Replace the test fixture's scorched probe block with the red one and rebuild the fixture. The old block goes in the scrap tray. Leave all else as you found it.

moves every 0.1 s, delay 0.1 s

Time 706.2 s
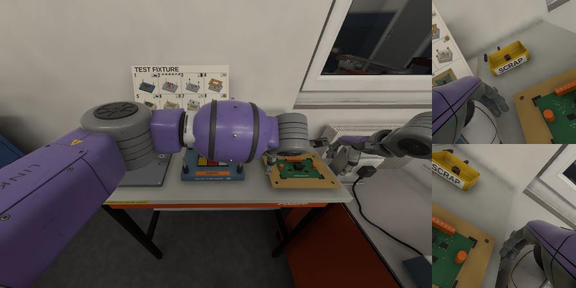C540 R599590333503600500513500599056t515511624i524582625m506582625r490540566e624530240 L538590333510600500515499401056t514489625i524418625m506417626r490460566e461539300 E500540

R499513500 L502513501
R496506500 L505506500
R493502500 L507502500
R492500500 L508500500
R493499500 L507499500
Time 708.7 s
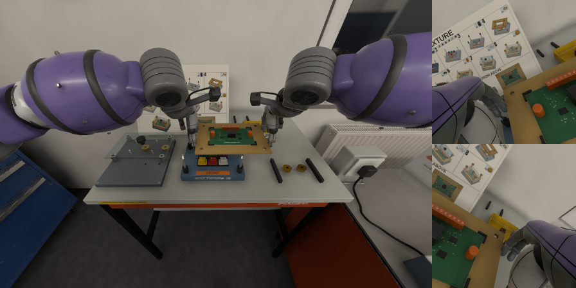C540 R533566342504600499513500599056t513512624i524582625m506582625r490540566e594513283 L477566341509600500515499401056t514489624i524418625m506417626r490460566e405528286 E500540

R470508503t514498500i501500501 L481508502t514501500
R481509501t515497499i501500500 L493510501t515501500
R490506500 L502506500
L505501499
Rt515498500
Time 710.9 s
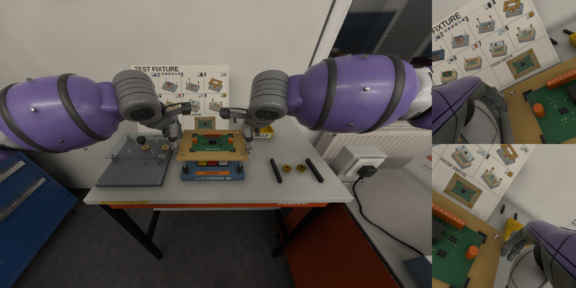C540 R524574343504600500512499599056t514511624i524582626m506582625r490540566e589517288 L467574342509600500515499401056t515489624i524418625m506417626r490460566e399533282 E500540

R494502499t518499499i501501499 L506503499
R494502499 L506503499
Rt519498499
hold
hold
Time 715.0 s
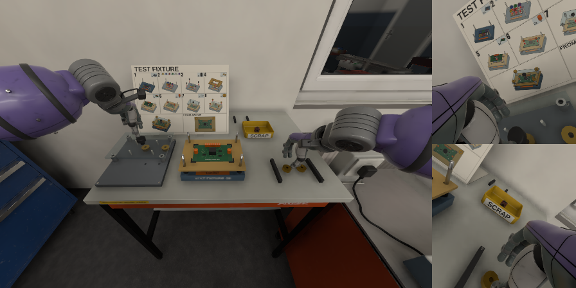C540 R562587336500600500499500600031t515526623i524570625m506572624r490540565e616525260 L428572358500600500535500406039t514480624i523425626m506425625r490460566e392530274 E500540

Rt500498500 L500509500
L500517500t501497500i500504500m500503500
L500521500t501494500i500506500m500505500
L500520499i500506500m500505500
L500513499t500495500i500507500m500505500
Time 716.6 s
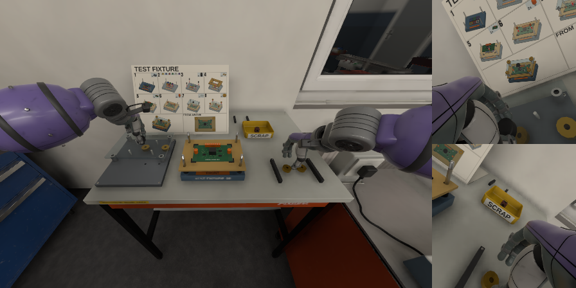C540 R562587336500600500499500600037t515520624i524573625m506573625r490540566e616525260 L428580358500600499534500406022t515472624i525436625m506434625r490460560e392533273 E500540

L505468499r500499497
L511457498
L521455496
L531460493r500499499e513481513
L540471490500499500500e516484515
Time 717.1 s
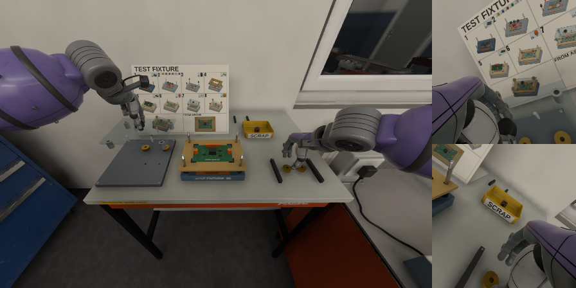C540 R562587336500600500499500600037t515520624i524573625m506573625r490540566e616525260 L435563357500600500534500406022t515472624i525436625m506434625r490459557e394528276 E500540

L547481489e520489518
L550492488r500499499e524494520
L553496488e528494521
L553498488e529495520
L553500487e532495520
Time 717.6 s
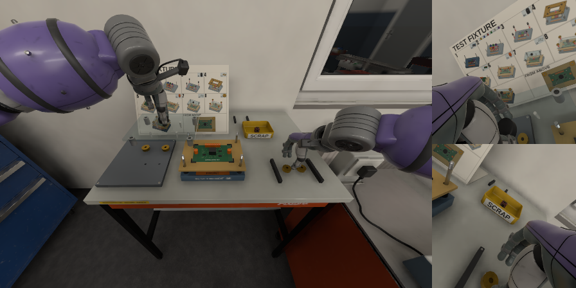C540 R562588336501600500499500600037t515520624i524573625m506573625r490540566e616525260 L463556350500600500535500406022t515472624i525436625m506434625r490457556e408523288 E500540

L553500487e536497520
L552498488e537497518
L549499489e539496516
L546499489e538495513
L534499492e527489507
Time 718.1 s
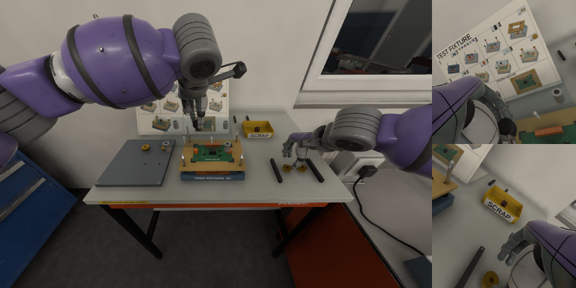C540 R562587336500600500499500600037t515520624i524573625m506573625r490540566e616525260 L490556344500600500535500406022t515472624i525436625m506434625r490457556e428520297 E500540

L523499494t504470488i496517494e519486504
L510499497e508490500
Le502497500
hold
hold
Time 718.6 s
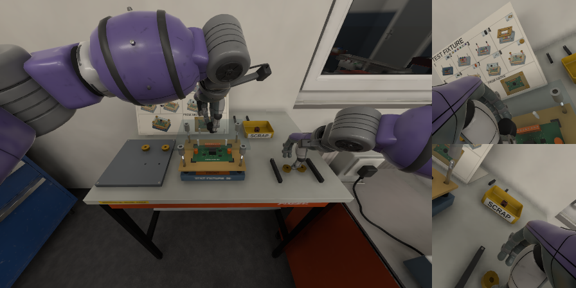C540 R562587336500600500499500600037t515520624i524573625m506573625r490540566e616525260 L496556342500600500535500406022t515472624i523436625m506434625r490457556e433516298 E500540

L501501500
L501503500499501500500
L501504500
L500504500
L500505500
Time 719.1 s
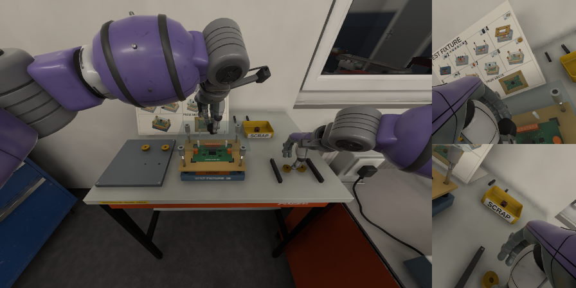C540 R562587336500600500499500600037t515520624i524573625m506573625r490540566e616525260 L497558342500600499534499406022t515472624i523436625m505434625r490457556e433517298 E500540

L500506500
L500506500
L500505500
L500505500
L500505500
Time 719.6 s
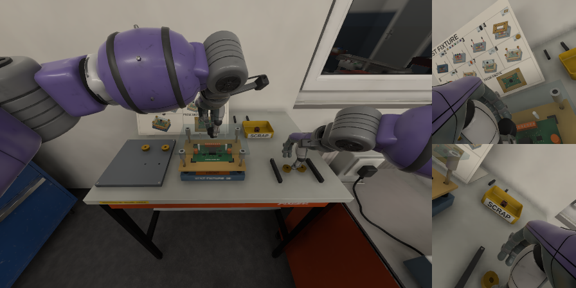C540 R562587336500600500499500600037t515520624i524573625m506573625r490540566e616525260 L497561342500600499534499406022t515472624i523436625m505434625r490457556e433519298 E500540

hold
hold
hold
L500503500
L500508500
L500512500
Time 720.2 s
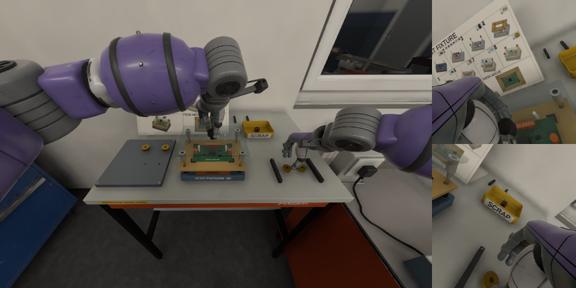C540 R562587336500600500499500600037t515520624i524573625m506573625r490540566e616525260 L497563342500600499534499406022t515472624i523436625m505434625r490457556e432521298 E500540

L500513500
L500511499
L500508499
L500504500
hold
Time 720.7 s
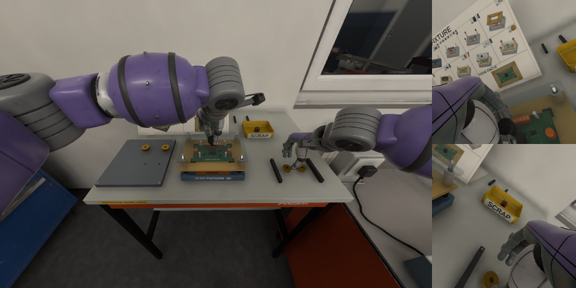C540 R562587336500600500499500600037t515520624i524573625m506573625r490540566e616525260 L497570342500600499534499406022t515472624i523436625m505434625r490457556e432524298 E500540

hold
Lt503470488m500513495
R500501499 L500500500t502477492i498513496m500510496
R500508499 L500499500500499500500t500492498i499504499m500504499
R500517499t500503500i500498500m500497500 L500499500500498500500t500501500i500499500m500499500
R499521500t500505500i500496500m500495500 L500498500500498500500t500501500i500499500m500499500
R499519500t500505500m500495500 L500496500t500501500i500498500m500498500e502494500
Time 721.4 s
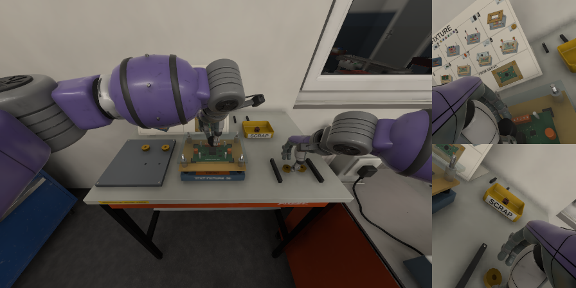C540 R562592335500600500499500600035t515522624i524572625m506572625r490540566e616527261 L497570342500600499536499407025t515474624i523434626m505433625r490457556e433524299 E500540

R500512499t500504500i500496500m500495500 L500490500t500501500i500498500m500498500
Rt500504500i500496500m500496500 L499482500t500506500i500494500m500495500r500501502
R500500500t500504500i500496500 L494471501499502500500i500494500m500495500r500501505
Rt500505499i499499500m500497499 L485463503500504500500m501497500r500501505
R500499500t501509498i499497499m500495498r500500497 L469471507500505500500t500501500r500501506
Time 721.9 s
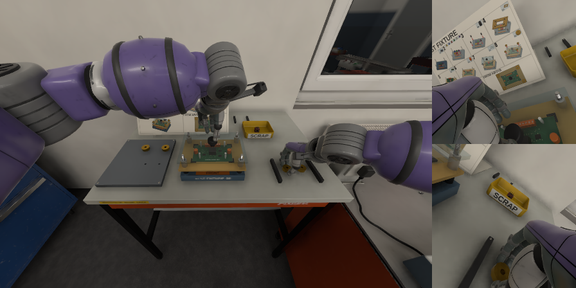C540 R561596335500600500499500600025t515527625i524566625m506566626r490540566e615528261 L495560343500600499535499406037t515479624i523428626m506427625r490458559e430518297 E500540

R500497500t501511497i499497499m500495498 L455486510500505500500r500501505e461494485
R499491500t501511497i499495499m500494498r500500497 L447496512500505500500r500501504e455500481
R499482501t501513497i499494499m499492498r500500497 L444499513500505500500e457504479
R497468502500501500500i499493498m499492497 L446500512500506500500r500500501e460507479
R493457504500502500500t501514496m499491497r500500497 L445500513500506500500r500500501e462507477
